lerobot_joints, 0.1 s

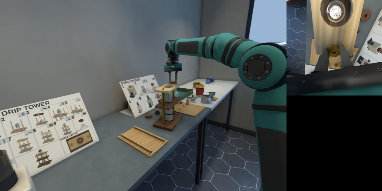R joints 40 9 76 0 95 33, 586 -446 264, 0 0 -100, 96 28 0, 26. Camera 263 396 443, 54 -79 -29, -83 -55 -6
{"j1.pos": 40.3, "j2.pos": 9.5, "j3.pos": 75.6, "j4.pos": -0.1, "j5.pos": 94.6, "j6.pos": 33.3, "grip.pos": 24}

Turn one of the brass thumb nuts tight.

{"j1.pos": 40.3, "j2.pos": 9.5, "j3.pos": 75.5, "j4.pos": -0.1, "j5.pos": 94.7, "j6.pos": 42.1, "grip.pos": 14}
